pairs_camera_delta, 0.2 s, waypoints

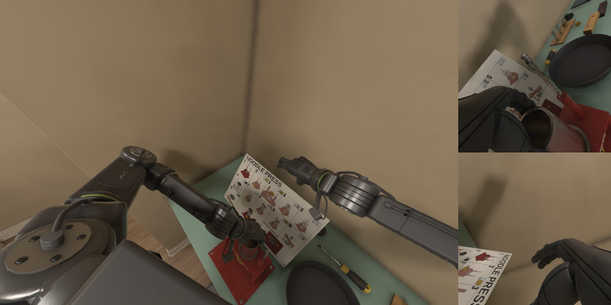R 204 71 516, 9 23 97, -67 -71 23, 69, tips 13 -2 104, 20 80 105, 5 80 105, -8 34 55, -18 33 50. L 75 310 535, -1 72 69, -99 10 -11, 51, tips 13 -8 104, 20 -71 105, 5 -71 105, -8 -35 47, -18 -34 43. Base. Camera 800, 0 -71 -70

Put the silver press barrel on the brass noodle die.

R: position x=+0 y=+0 z=+0 middle middle_x=+0 middle_y=+0 middle_z=+0 little little_x=+0 little_y=+0 little_z=+0 | L: position x=+0 y=+1 z=+1 grip=-15 thumb thumb_x=+1 thumb_y=-24 thumb_z=-4 index index_x=-1 index_y=+13 index_z=-1 middle middle_x=+0 middle_y=+11 middle_z=-2 ring ring_x=+0 ring_y=+0 ring_z=+0 little little_x=+0 little_y=+0 little_z=+0 | base forward=+0 left=+0 turn_left=+0.0
